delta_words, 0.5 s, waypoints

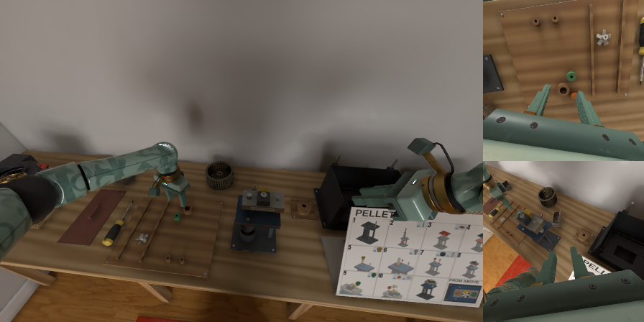R 283 350 261, -40 76 51, 79 0 62, 27. L -239 566 406, -3 100 -7, -89 0 45, 50. Base. Camera 699, 0 67 74, 100 0 0

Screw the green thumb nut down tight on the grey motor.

L left 27 down 55 near 1 tipaway 4 ccw 14 tipright 1 B500500500
